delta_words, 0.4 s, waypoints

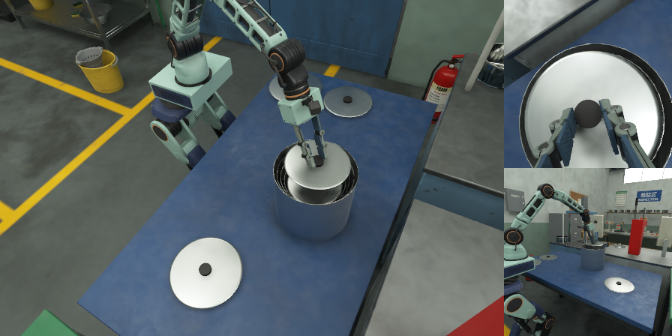R 114 705 615, 26 91 -32, -78 0 -63, 34. Base. Camera 971, -7 77 64, 100 9 0

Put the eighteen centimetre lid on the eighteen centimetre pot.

R left 3 down 5 near 2 tipaway 0 close 8 B500500500
